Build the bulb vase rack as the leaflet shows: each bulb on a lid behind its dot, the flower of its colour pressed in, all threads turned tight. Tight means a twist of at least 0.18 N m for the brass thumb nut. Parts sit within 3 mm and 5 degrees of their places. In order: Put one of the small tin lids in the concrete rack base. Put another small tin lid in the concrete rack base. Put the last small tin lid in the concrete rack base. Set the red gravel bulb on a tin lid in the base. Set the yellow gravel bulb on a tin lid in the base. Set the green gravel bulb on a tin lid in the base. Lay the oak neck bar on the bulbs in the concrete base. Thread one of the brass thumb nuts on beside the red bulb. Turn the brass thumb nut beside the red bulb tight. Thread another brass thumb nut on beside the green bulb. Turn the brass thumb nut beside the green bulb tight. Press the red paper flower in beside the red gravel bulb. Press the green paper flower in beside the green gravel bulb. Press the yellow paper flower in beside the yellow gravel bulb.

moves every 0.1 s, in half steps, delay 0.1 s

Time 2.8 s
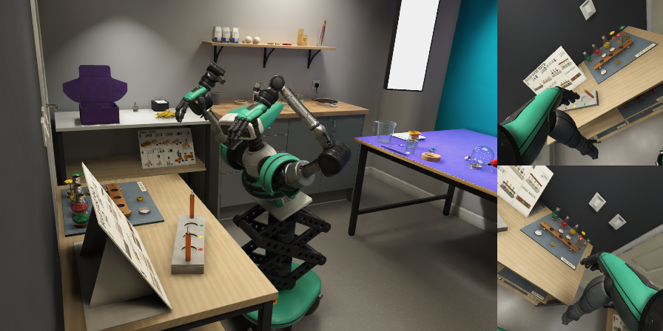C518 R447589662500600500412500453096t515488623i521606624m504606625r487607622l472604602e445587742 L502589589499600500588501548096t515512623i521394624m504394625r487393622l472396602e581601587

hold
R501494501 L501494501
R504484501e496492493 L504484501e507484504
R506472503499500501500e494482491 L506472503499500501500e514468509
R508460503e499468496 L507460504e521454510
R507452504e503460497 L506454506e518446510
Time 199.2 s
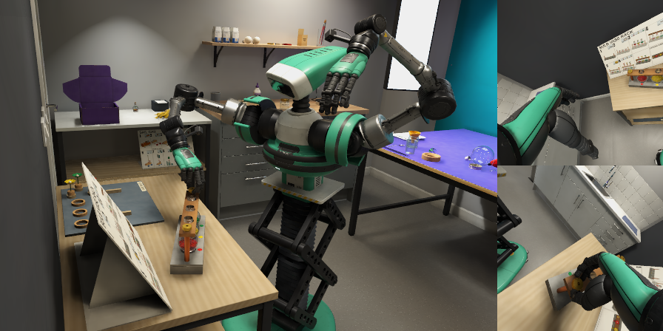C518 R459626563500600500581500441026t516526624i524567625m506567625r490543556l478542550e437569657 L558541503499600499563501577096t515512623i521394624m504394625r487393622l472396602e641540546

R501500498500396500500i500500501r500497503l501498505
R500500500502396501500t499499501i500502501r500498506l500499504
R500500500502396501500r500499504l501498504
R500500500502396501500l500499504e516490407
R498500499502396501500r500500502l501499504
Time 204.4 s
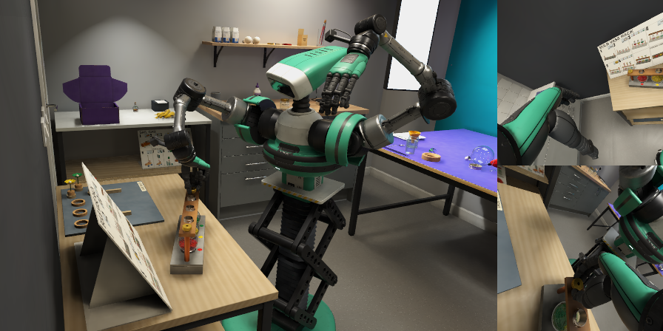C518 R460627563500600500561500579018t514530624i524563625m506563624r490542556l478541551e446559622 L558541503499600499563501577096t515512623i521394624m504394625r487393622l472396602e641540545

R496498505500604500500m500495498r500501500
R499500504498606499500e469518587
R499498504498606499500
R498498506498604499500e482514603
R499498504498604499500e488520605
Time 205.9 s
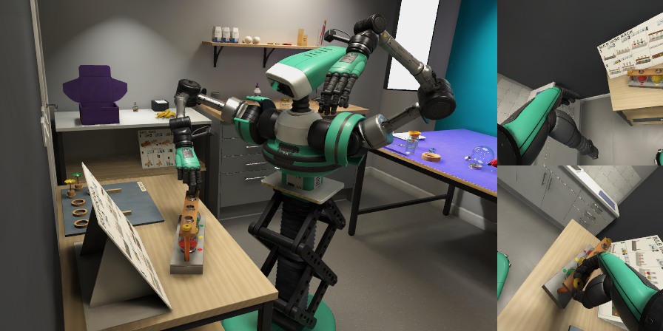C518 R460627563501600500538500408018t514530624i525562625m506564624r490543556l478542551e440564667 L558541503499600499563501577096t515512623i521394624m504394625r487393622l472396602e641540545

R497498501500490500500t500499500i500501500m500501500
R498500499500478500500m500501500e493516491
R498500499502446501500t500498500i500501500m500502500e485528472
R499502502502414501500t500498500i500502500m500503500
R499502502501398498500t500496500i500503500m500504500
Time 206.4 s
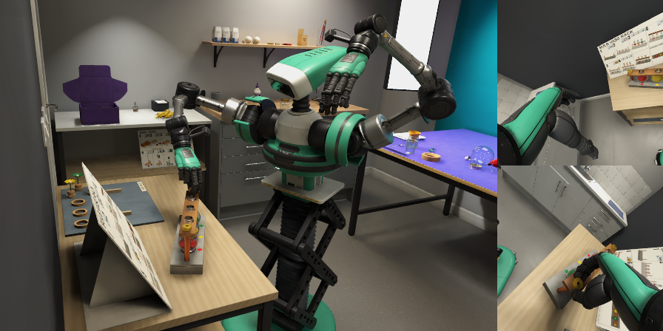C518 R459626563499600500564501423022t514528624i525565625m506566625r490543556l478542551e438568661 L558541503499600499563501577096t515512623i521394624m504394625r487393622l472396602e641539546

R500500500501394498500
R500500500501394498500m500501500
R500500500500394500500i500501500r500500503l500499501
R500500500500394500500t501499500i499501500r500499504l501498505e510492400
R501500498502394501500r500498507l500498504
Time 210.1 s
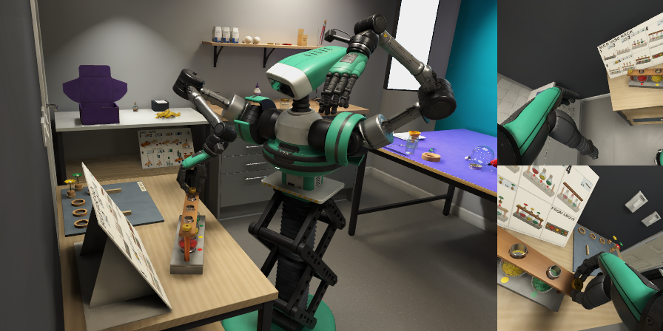C518 R460627563500600500400500495021t515528625i524563626m506564625r490540566l478539559e446551634 L558541503499600499563501577096t515512623i521394624m504394625r487393622l472396602e641539546

R500500500500516500500t500505499m500499500
R500500500500526500500t501515496i499493498m500496498r500500498l501501498
R502500501500530500500t502524492i498489496m500491495r500500497
R499500502500530500500t504526491i498488495m500489495r500500497l501501497
R499498502500530500500i498487495m500488495r500500497
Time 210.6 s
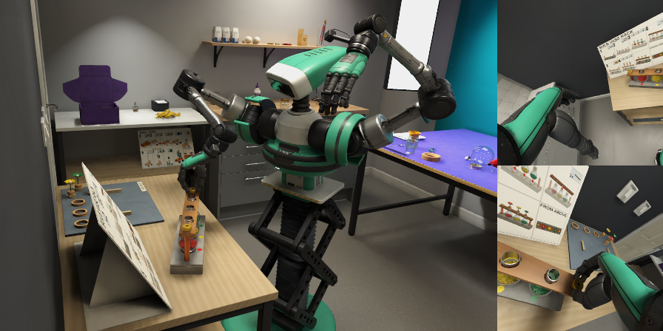C518 R460627563500600500401500515017t513530624i524561625m506563625r490540564l479540558e447551629 L558541503499600499563501577096t515512623i521394624m504394625r487393622l472396602e641539546

R499498502500530500500r500500497l500500498
R499498502500530500500t507525491i497489496m499488495r500500497l500500498
R499498502500532500500r500500497l500500498
R500498504500532500500
R500498504500530500500m499487494r500501497l500501498
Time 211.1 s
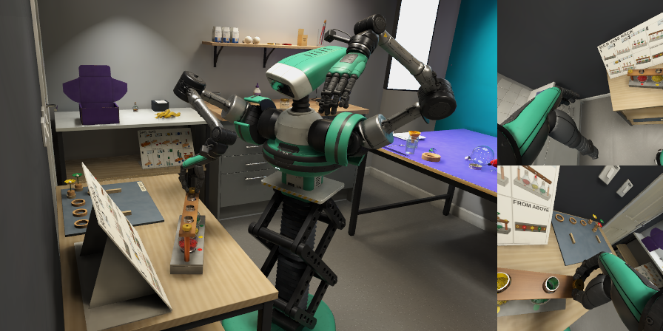C518 R459627562500600500409500542016t514530624i524559625m506564625r490540560l479540554e448552624 L558541502499600499563501577096t515512623i521394624m504394625r487393622l472396602e641539546

R500500504500530500500
R500498504502532501500
R502498505502532501500i498491497r499501499l500501498e509498484
R502498505500530500500
R502498505500518500500
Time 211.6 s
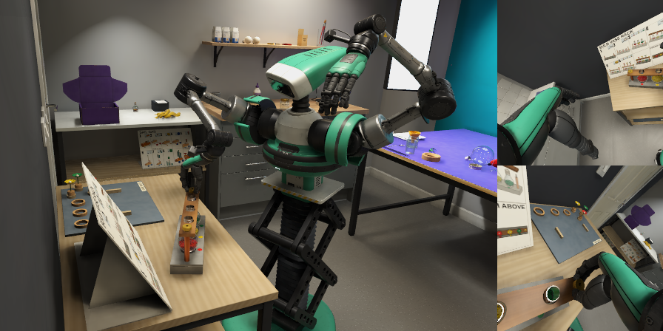C518 R459627562499600500424500565016t513530624i524559625m506564625r490541557l478541552e450553620 L558541502499600499563501577096t515512623i521394624m504394625r487393622l472396602e641540545

Rt508525491i498490496r500501499
R500500504501502498500
hold
Rt506518494i498492497m500491496
R500498504500498500500t502506499i499497499m500497499
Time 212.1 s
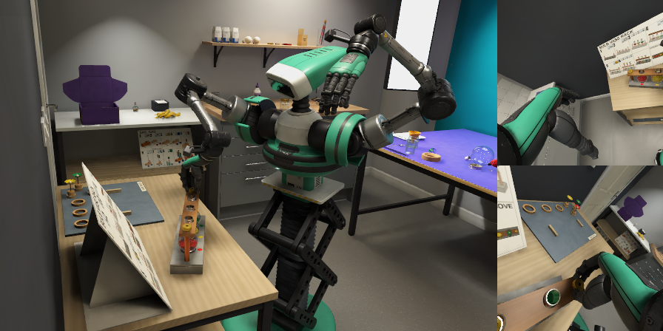C518 R459627562500600500428500569016t513530624i524559625m506563625r490542556l478542551e450553619 L558541503499600499563501577096t515512623i521394624m504394625r487393622l472396602e641540546

R500498504500496500500t500499500i500501500m500501500
R501500503500490500500t500499500i500502500
R501500503500478500500t500499500i500502500m500502500
R502500501500448500500t500499500i500502500m500503500
R502498501500418500500t500496500i500506500m500505500r500499502l500499501
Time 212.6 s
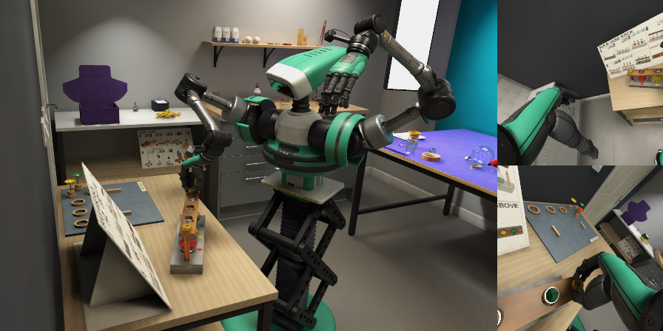C518 R459627563500600500419500559021t513527624i525562625m506565625r490542556l478542551e449552622 L558541503499600499563501577096t515512623i521394624m504394625r487393622l472396602e641540546

R502500501498404499500t501496500i499507500m500503500
R501500503498408499500t502497500r500499506l501498505e482494571
R501498503500442500500t502500500l501499504
R500498500500478500500m500501500
R501500498r500500502l501499503
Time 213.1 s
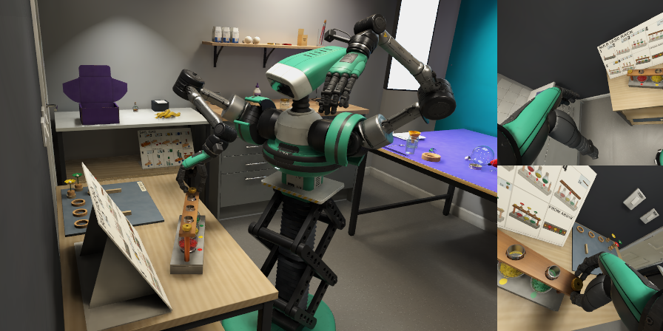C518 R460627563500600500400500495030t515524624i524569625m506569625r490541562l479540555e445551635 L558541503499600499563501577096t515512623i521394624m504394625r487393622l472396602e641540546

Rr500500502
Rr500500502l500499503
Rr500500502
Rt500505500i500495500m500495500r500499502l500500502
Ri500491500m500491500
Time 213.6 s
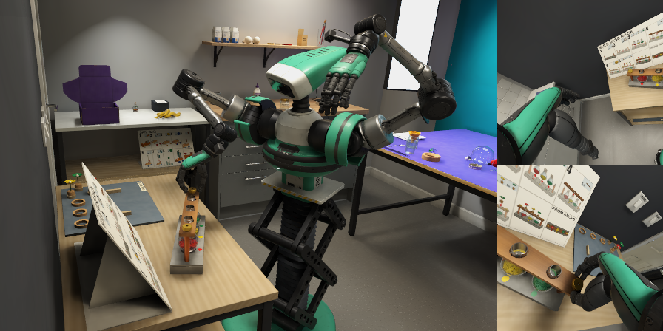C518 R460627563500600500400500494030t515524624i524569625m506570625r490541565l479538559e445551635 L558541503499600499563501577096t515512623i521394624m504394625r487393622l472396602e641540545

R501500498500502500500i500496500m500496500
Rt500504500i500495500m500496500
R500498500500502500500t501505499i500498499m500498499
R500498500500504500500t502514496i499493498m500493497r500501498l500501498
R500500500500510500500t503523492i498490496m499489495r500500497l501500497
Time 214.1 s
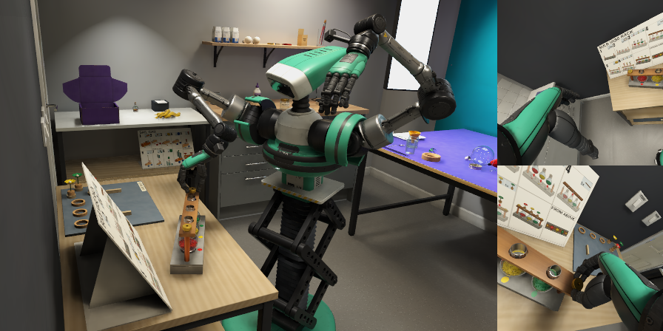C518 R460627563500600500400500496020t515529624i524563625m506564625r490540566l479539560e445551634 L558541503499600499563501577096t515512623i521394624m504394625r487393622l472396602e641540546

R500500500500520500500t502524491i498489496m499489495r500500497l501500497
R500498500500528500500t502521493i498489497m500490496r500500497l501501497
R498498499500532500500t502516495i499492498m500492497r500500497l501500497
R497498501500532500500r500500497l500500498
R499498502500530500500t505517495r500500497l500500498
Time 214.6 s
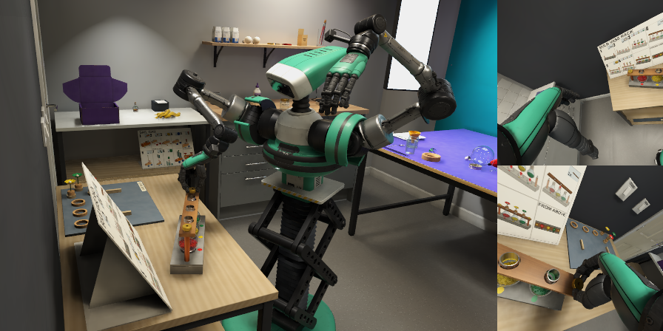C518 R460627563500600500402500518017t512530624i524561625m506563625r490540561l479539555e447552629 L558541503499600499563501577096t515512623i521394624m504394625r487393622l472396602e641540546

R499500502502530501500t506520493i498492497m500490496l500500498
R499500502500530500500t507522493i498491497m500489496r500501497l500501498
R499498502500532500500t508525491i497490496m500488495
R499498502500532500500t510525491l500501499
R499500502500532500500r499501499l500501499
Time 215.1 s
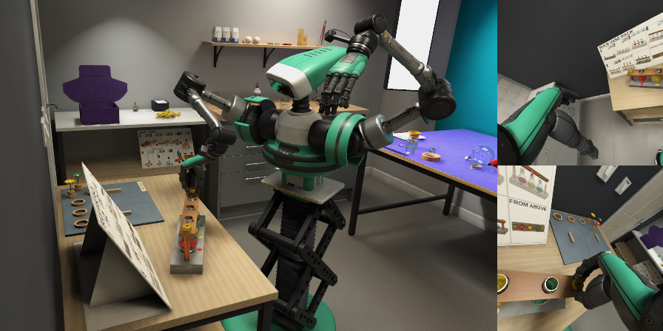C518 R460627563500600500410500544016t510530624i524560625m507563625r490541557l479540552e448553623 L558541503499600499563501577096t515512623i521394624m504394625r487393622l472396602e641540546

R499500502500530500500t512525491m498487495
R499498502500530500500
R501498503500532500500t513525491m499487494r500502499l500501499e509498484
R499498502500526500500
Rt513525491i498488496m500491496
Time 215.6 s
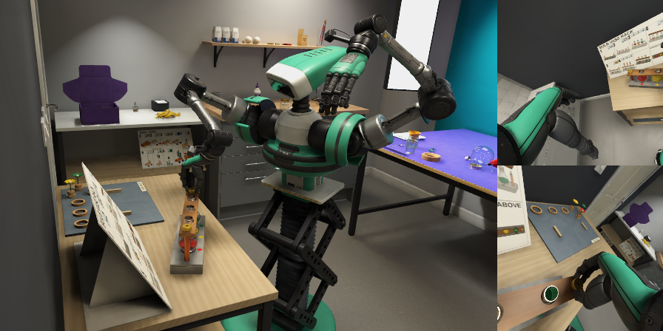C518 R460627563500600500426500567016t511531624i523562625m506561624r490543556l478542551e450553620 L558541503499600499563501577096t515512623i521394624m504394625r487393622l472396602e640540546

hold
hold
Rt507513496i499494498m500495498
R498500499500496500500t500499500i499500500m501500500
R498500499500490500500i500501500m500501500
R499498497500478500500t500499500i500502500m500502500
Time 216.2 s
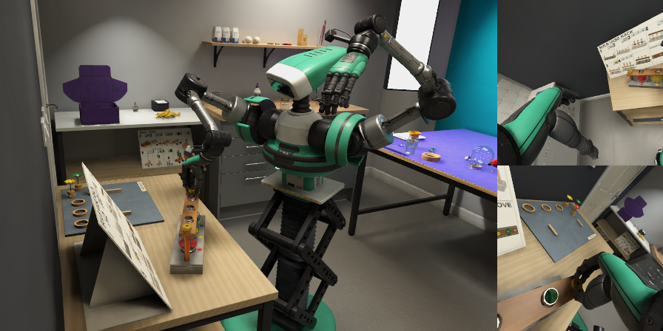C518 R460627563500600501426500567018t510529624i523563625m506561625r490543556l478542551e450553620 L558541503499600499563501577096t515512623i521394624m504394625r487393622l472396602e640540546

R499498497498448499500t501499500i500502500m500502500
R500500500498418499500t501498500i500503500m500502500
R502500501500404500500t503495500i500504500m500505500r500498504l500499503
R502498501500408500500t504497500m500505500r500499503e484494567
R502498501500442500500i500503500r500498507l501498506
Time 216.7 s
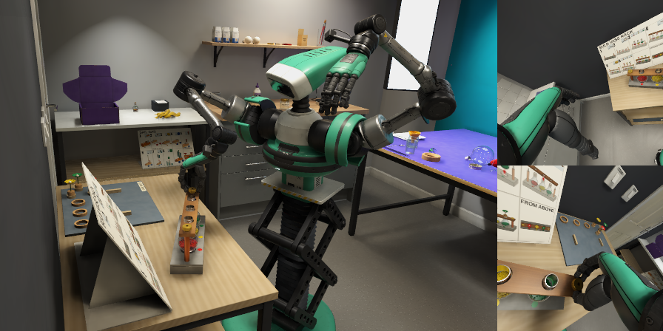C518 R460627563500600500401500512027t512525624i524567625m506567625r490542558l478541552e446552632 L558541503499600499563501577096t515512623i521394624m504394625r487393622l472396602e640540545

Rr500500504l500499503
Rr500500504l500500503
R500500500500500500500t501500500r500500502l500500502
R500500500r500500502
hold
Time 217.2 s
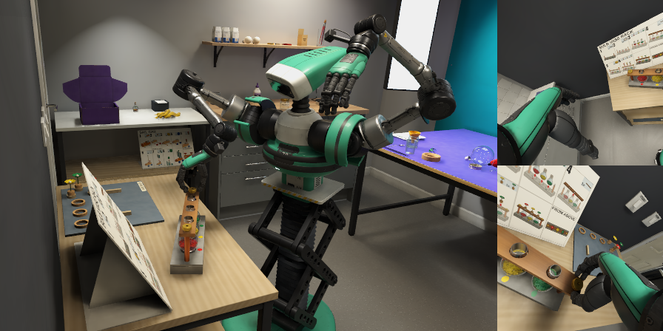C518 R460627563500600500400500494030t514524624i524569625m506569625r490541564l478540557e445552635 L558541503499600499563501577096t515512623i521394624m504394625r487393622l472396602e640540545

Rt500502500i500498500m500498500r500499502l501499502
R499500502t500507500i500493500m500496500
R497500501t500509500i500491500
R498500499500502500500t500503500i500496500m500496500
Rt500498500i500501500m500496500
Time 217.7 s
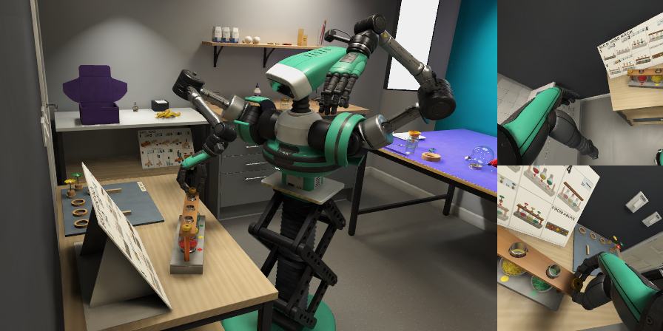C518 R460627563500600500400500494021t514528624i524563625m506565625r490540566l479539560e445552635 L558541503499600499563501577096t515512623i521394624m504394625r487393622l472396602e640540546

R500500500500504500500m500496501
R499500502500506500500t501505499i500497500m500499500
R500500500500516500500t502515496i499492498m500496497r500500498l500501498
R500500500500526500500t502516496i499492498m500495497r500500497l501500497
R500500500500530500500t502513497i499494498m500496498l501500497
